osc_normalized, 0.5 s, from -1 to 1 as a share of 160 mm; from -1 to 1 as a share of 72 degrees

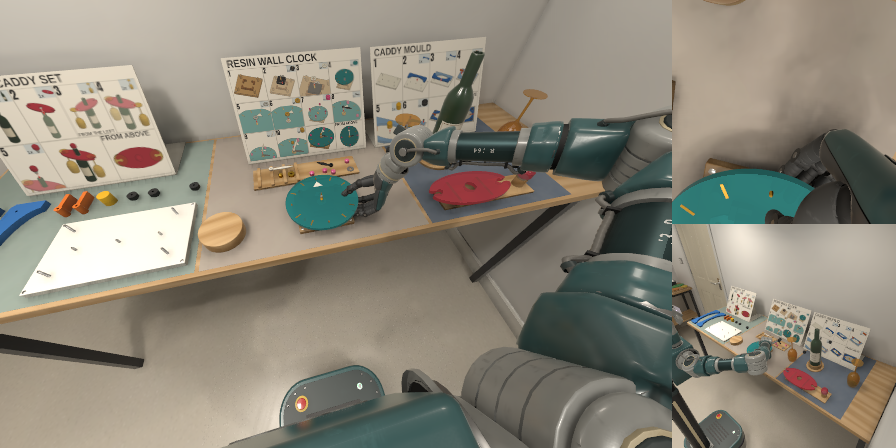R 539 -157 42, 35 81 -47, -18 -43 -88, 14, tips 15 33 124, 21 63 126, 4 61 126, -13 62 122, -27 66 109. Base. Head -14 53. Camera 126 -22 492, 59 -14 -80, -24 -97 0

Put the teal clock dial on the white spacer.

[-0.116, -0.255, -0.004, -0.004, 0.007, 0.000, 0.71, 0.000, 0.000, 0.000, 0.000, 0.000, 0.000, 0.000, 0.010, 0.000, 0.000, 0.000, 0.000, -0.008, -0.003, 0.001, 0.000, 0.000, 0.000, 0.000, 0.000]
